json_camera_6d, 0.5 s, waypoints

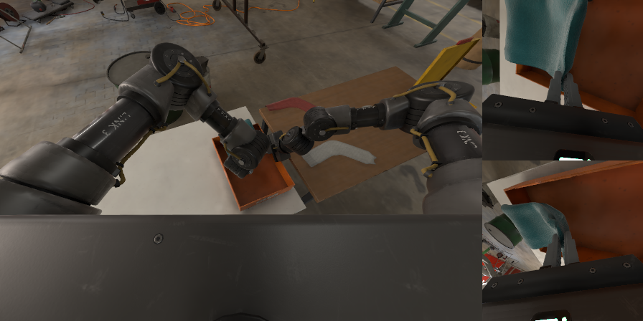R 111 -47 709, -35 7 94, 34 94 5, 7. L -3 -5 687, 1 -6 100, 34 94 5, 7. Base. Head 0 62. Camera 772, 0 -47 -88
{"right": {"position": [0.111, -0.047, 0.709], "rotation": [0.876, -0.333, 0.349, 0.337, 0.940, 0.053], "gripper": 0.007}, "left": {"position": [-0.003, -0.005, 0.687], "rotation": [0.940, -0.339, -0.025, 0.340, 0.939, 0.051], "gripper": 0.007}, "base": [0.000, 0.000, 0.000], "head": [-0.002, 1.083]}

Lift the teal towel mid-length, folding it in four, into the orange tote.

{"right": {"position": [0.139, 0.046, 0.740], "rotation": [0.885, -0.307, 0.349, 0.361, 0.927, -0.100], "gripper": 0.004}, "left": {"position": [0.026, 0.089, 0.718], "rotation": [0.929, -0.369, -0.026, 0.365, 0.926, -0.096], "gripper": 0.004}, "base": [0.000, 0.000, 0.000], "head": [-0.002, 1.083]}
